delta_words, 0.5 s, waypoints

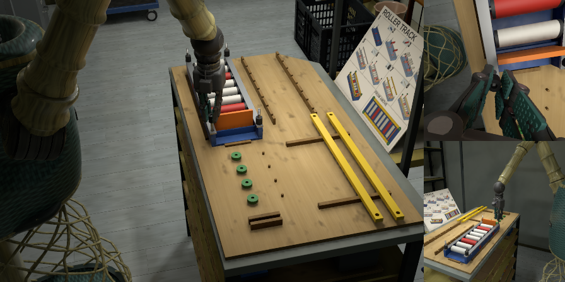R -44 866 1302, 0 100 -1, 97 0 -25, 15. Base. Camera 989, -3 60 80, 100 5 0

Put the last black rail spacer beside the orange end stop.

R left 1 down 2 away 1 close 15
